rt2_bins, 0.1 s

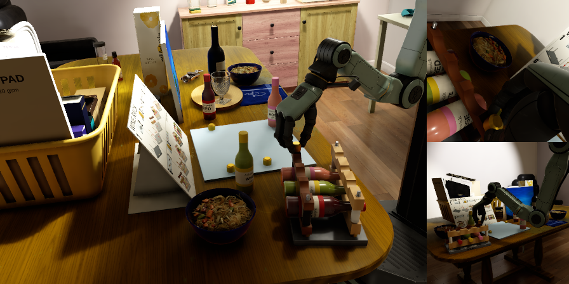R 616 7 140, 0 -1 -100, 100 -4 0, 18, tips 20 37 148, 31 77 151, 8 72 149, -13 48 76. Base. Camera 1233 747 666, -39 -79 -47, -88 47 -6

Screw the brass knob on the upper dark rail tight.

0 128 128 128 129 128 107 252 128 128 128 128 127 127 128 127 128 128 128 128 128 128 128
